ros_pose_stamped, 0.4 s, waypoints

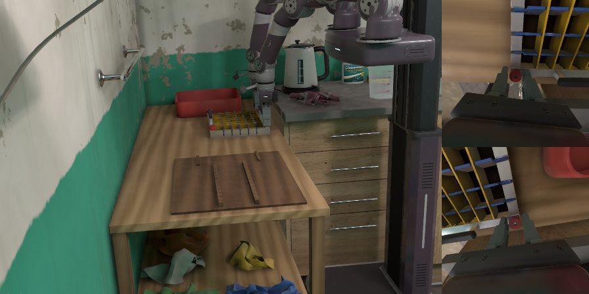R 355 -464 52, 0 0 -100, -1 -100 0, 32. L 355 -187 51, 0 0 -100, -16 -99 0, 32. Base. Camera 630 1738 571, -5 -95 -30, -100 7 -6
right_pose: {position: {x: 0.3551, y: -0.4643, z: 0.0520}, orientation: {x: 1.000, y: -0.005, z: -0.001, w: 0.001}}
right_gripper: {position: 0.0323}
left_pose: {position: {x: 0.3553, y: -0.1873, z: 0.0515}, orientation: {x: -0.997, y: 0.082, z: 0.002, w: 0.002}}
left_gripper: {position: 0.0324}
base: {forward: 0.0000, left: 0.0000, turn_left: 0.000}

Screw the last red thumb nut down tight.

right_pose: {position: {x: 0.3542, y: -0.4651, z: 0.0514}, orientation: {x: 0.902, y: 0.432, z: 0.000, w: 0.001}}
left_pose: {position: {x: 0.3548, y: -0.1871, z: 0.0513}, orientation: {x: -0.932, y: -0.362, z: 0.003, w: 0.002}}
base: {forward: 0.0001, left: 0.0000, turn_left: 0.000}
